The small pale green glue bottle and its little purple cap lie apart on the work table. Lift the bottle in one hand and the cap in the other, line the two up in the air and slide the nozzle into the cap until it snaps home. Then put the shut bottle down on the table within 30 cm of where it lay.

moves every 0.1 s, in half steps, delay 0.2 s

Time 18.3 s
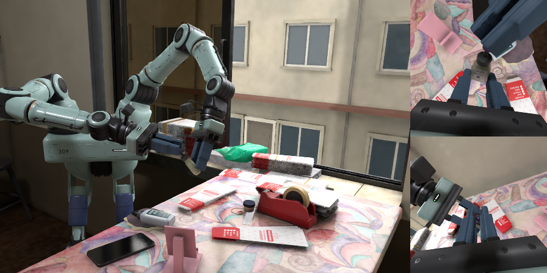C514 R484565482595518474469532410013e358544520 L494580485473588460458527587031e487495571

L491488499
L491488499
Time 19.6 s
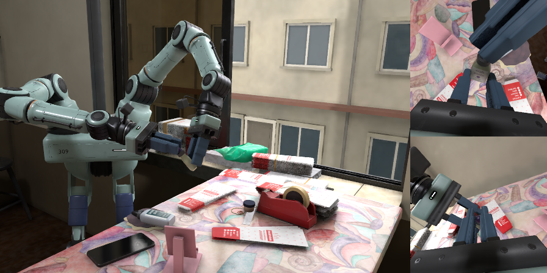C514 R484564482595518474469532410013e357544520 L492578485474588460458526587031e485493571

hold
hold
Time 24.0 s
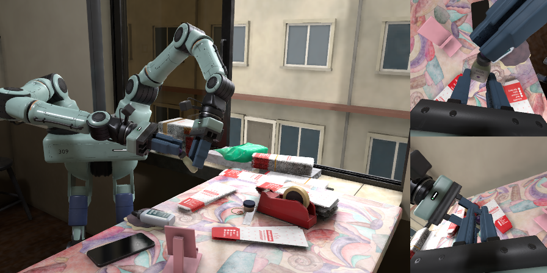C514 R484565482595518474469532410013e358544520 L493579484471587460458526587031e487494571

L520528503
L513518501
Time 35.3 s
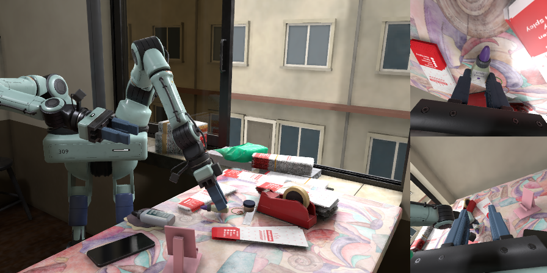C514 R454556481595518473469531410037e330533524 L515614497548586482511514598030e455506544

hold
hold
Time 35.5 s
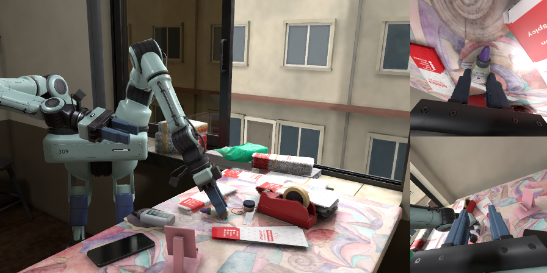C514 R454556481595518473469531410037e330533524 L515616497549585482511514598030e454508543

hold
L500500500500500500522
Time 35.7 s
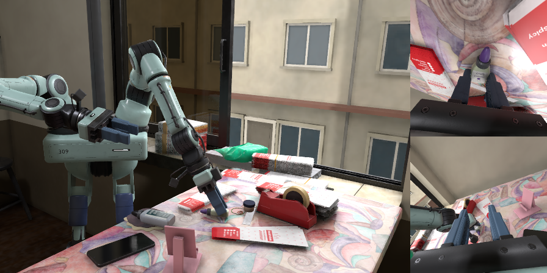C514 R454556481595518473469531410037e330533524 L515617497549585482511514598030e453509542

hold
hold
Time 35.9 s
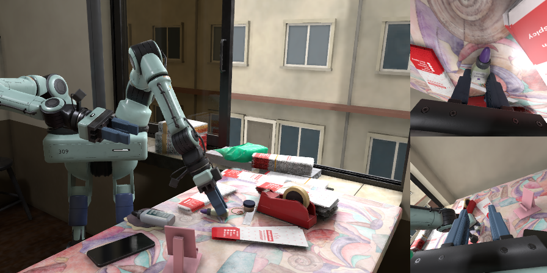C514 R454556481595518473469531410037e330533524 L515617497549585482511514598030e453509542

hold
L498498501
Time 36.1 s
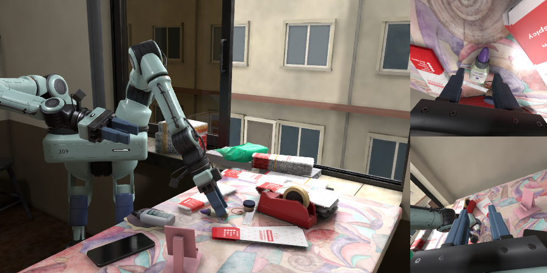C514 R454556481595518473469531410037e330533524 L515617497549585482511514598052e453509542

L494484502
L491464504
L485440506
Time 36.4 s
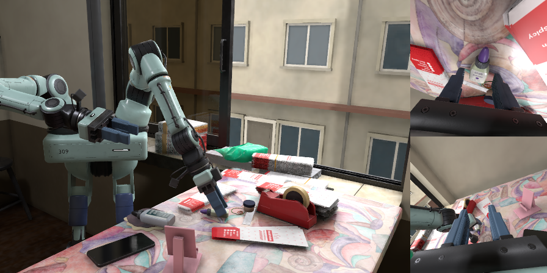C514 R454556481595518473469531410037e330533524 L515617497549585482511514598052e453509542

L481426507e498436538
L478414509
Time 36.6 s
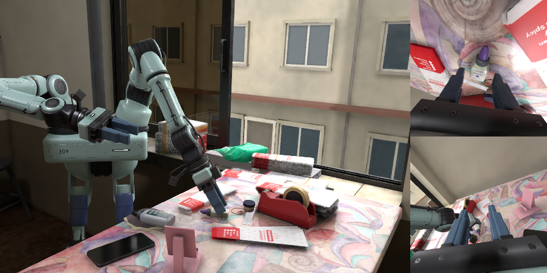C514 R454556481595518473469531410037e330533524 L514614497549585482511514598052e453507543

L475412508
L479424506
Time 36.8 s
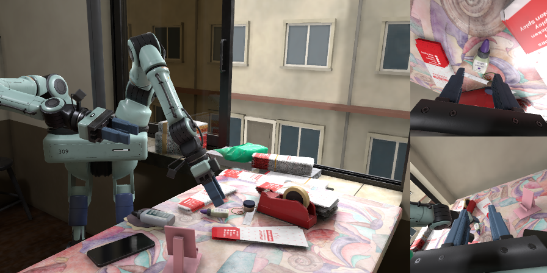C514 R454556481595518473469531410037e330533524 L513608498549585482511514598052e452502546

L485442506
L493468503
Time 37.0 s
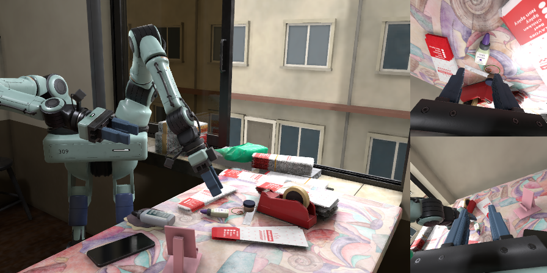C514 R454556481595518473469531410037e330533524 L510600498549585482511515598052e452495550

hold
hold
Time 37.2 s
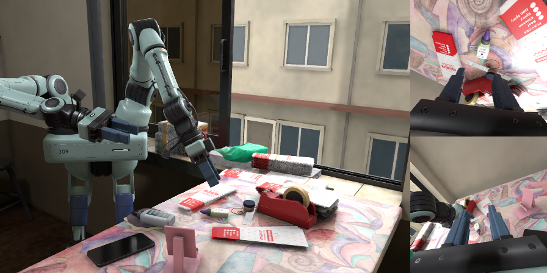C514 R454556481595518473469531410037e330533524 L509594499549585482511515598052e452491554

hold
hold
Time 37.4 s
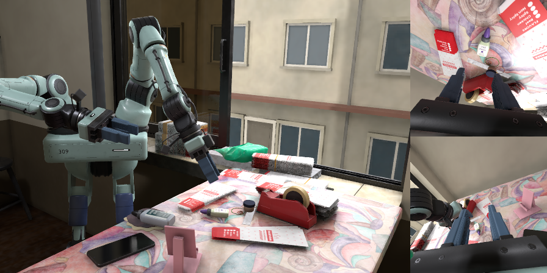C514 R454556481595518473469531410037e330533524 L509593499549585482511514598052e452490555

hold
hold
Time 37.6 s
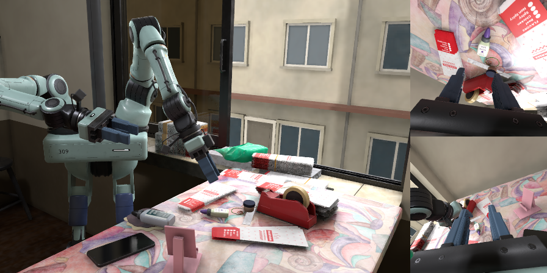C514 R454556481595518473469531410037e330533524 L508593499549585482511514598052e452490555

hold
hold
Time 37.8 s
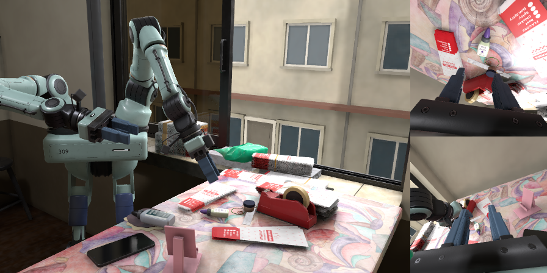C514 R454556481595518473469531410037e330533524 L508593499549585482511514598052e452490555

hold
hold
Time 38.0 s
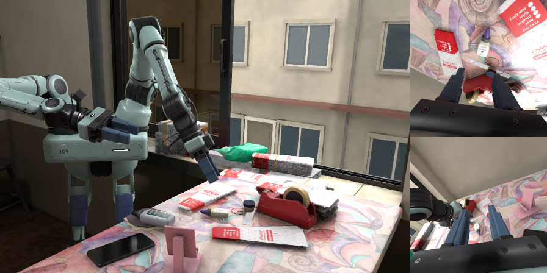C514 R454556481595518473469531410037e330533524 L508593499549585482511514598052e452490555

hold
hold
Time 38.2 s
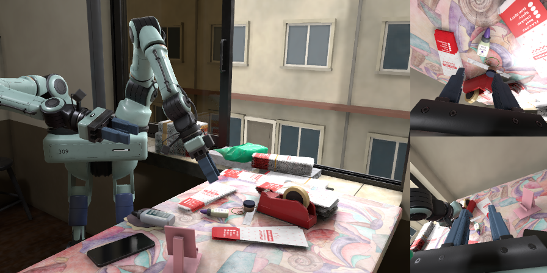C514 R454556481595518473469531410037e330533524 L508593499549585482511514598052e452490555

done
